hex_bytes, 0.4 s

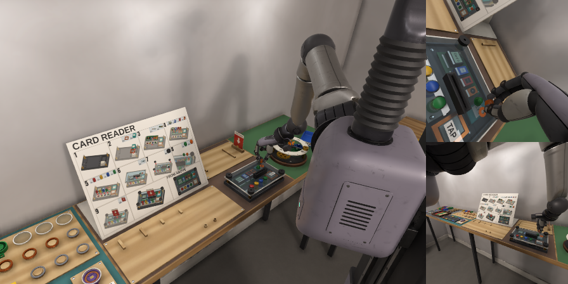R 234 657 962, 0 100 0, -89 0 46, 5, tips 12 31 105, 20 49 106, 5 47 105, -8 35 47. Base. Camera 724, 3 52 85, 100 -6 0

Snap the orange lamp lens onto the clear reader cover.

7B47FB89F80480F800FFF800800800800800800800800800800800800800800800
